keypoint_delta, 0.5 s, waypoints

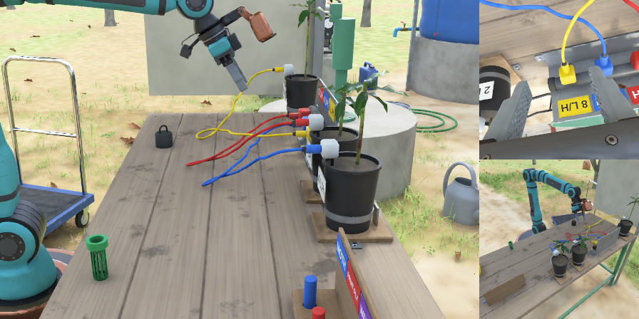R 4 286 1299, 50 87 1, -1 0 100, 60. Camera 495, 0 35 94, 100 1 0

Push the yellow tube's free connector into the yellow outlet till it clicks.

done
